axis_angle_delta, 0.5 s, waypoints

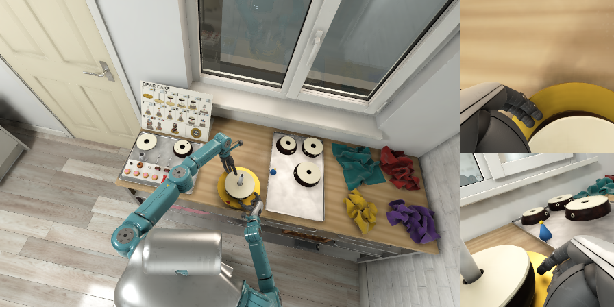R 525 -79 49, 45 71 -54, 84 -54 0, 55, tips 15 -1 124, 15 95 126, 6 44 75. L 609 54 86, -43 -68 -59, -31 -50 81, 70, tips 15 -5 125, 23 -89 126, 6 -89 125. Base. Camera 74 -90 1263, 47 15 -87, 42 -90 7

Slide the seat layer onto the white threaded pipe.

right position: 1.1 0.0 0.0; rotation: 0.00 0.00 1.00 6.7; gripper: 5.5; thumb: 0.0 0.1 0.0; index: -0.1 0.0 0.0; middle: 0.0 0.0 -0.1
left position: -0.8 0.0 0.1; rotation: -0.02 -0.04 1.00 6.3; gripper: 6.9; thumb: 0.0 0.0 0.0; index: 0.1 0.0 -0.1; middle: 0.0 0.0 0.0
base: 0.0 0.0 0.0
